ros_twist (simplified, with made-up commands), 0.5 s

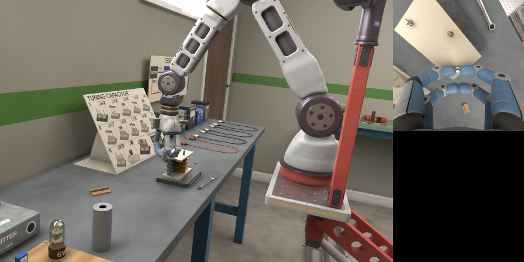R 703 49 91, 1 0 -100, -74 67 0, 5, tips 19 -11 130, 18 10 130, -18 6 130, -18 -7 130. Base. Camera 282 1070 442, 29 -93 -22, -94 -32 9

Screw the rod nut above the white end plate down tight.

twist: {linear: {x: 0.002, y: -0.001, z: 0.000}, angular: {x: 0.00, y: 0.00, z: -0.11}}
gripper: {position: 0.000}
thumb: {thumb_x: 0.000, thumb_y: 0.005, thumb_z: -0.001}
index: {index_x: 0.000, index_y: -0.007, index_z: -0.002}
middle: {middle_x: 0.000, middle_y: -0.006, middle_z: -0.002}
ring: {ring_x: 0.000, ring_y: 0.006, ring_z: -0.002}
cmd_vel: {linear: {x: 0.000, y: 0.000}, angular: {z: 0.000}}
